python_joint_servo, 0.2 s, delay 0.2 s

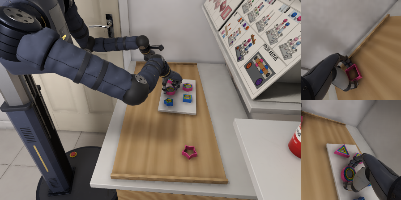R joints 58 7 -89 76 28 -55 57, 552 101 46, 1 2 -100, 89 45 2, 51, tips 15 10 125, 24 76 126, 6 77 126, -10 43 56, -22 41 51. L joints 8 30 -15 99 -5 -92 79, 487 389 28, 0 0 -100, -43 -90 0, 47, tips 15 -15 125, 24 -78 126, 6 -77 126, -10 -40 66, -21 -39 59. Torso joints 756. Base. Camera 336 -756 660, 10 78 -62, 99 -13 0
right.servo_j([1.011, 0.124, -1.546, 1.327, 0.495, -0.954, 0.996])
right.gripper.move(0.051)
right.move_thumb(0.015, 0.010, 0.125)
right.move_index(0.024, 0.076, 0.126)
right.move_middle(0.006, 0.077, 0.126)
right.move_ring(-0.010, 0.043, 0.056)
right.move_little(-0.022, 0.041, 0.051)
left.servo_j([0.144, 0.523, -0.258, 1.733, -0.090, -1.611, 1.375])
left.gripper.move(0.047)
left.move_thumb(0.015, -0.015, 0.125)
left.move_index(0.024, -0.078, 0.126)
left.move_middle(0.006, -0.077, 0.126)
left.move_ring(-0.010, -0.040, 0.066)
left.move_little(-0.021, -0.039, 0.059)
torso.move(0.756)
base.move(0.000, 0.000, 0.000)

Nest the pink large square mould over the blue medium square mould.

right.servo_j([1.042, 0.207, -1.505, 1.465, 0.514, -1.050, 1.020])
right.gripper.move(0.067)
right.move_thumb(0.015, 0.007, 0.125)
right.move_index(0.024, 0.087, 0.126)
right.move_middle(0.006, 0.088, 0.126)
right.move_ring(-0.010, 0.042, 0.060)
right.move_little(-0.022, 0.040, 0.054)
left.servo_j([0.161, 0.530, -0.247, 1.782, -0.078, -1.671, 1.351])
left.gripper.move(0.030)
left.move_thumb(0.015, -0.021, 0.124)
left.move_index(0.023, -0.073, 0.125)
left.move_middle(0.006, -0.073, 0.124)
left.move_ring(-0.010, -0.041, 0.065)
base.move(0.000, 0.000, 0.001)
